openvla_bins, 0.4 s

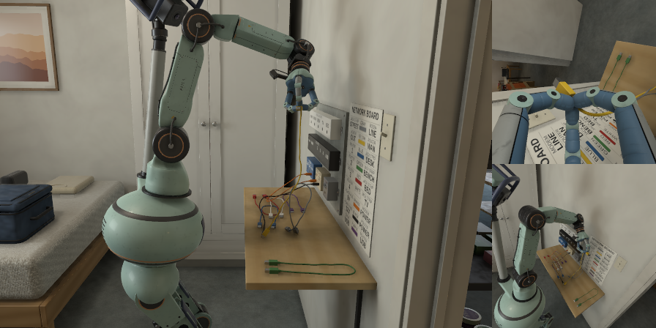R 160 -164 1093, -9 82 -57, 23 57 78, 0, tips 0 -8 131, 8 2 133, -8 2 133. Base. Camera 1344, 1 -97 -23

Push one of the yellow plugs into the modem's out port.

143 63 109 101 60 124 3 128 128 128 128 128 128 128 128 128 128 128 128
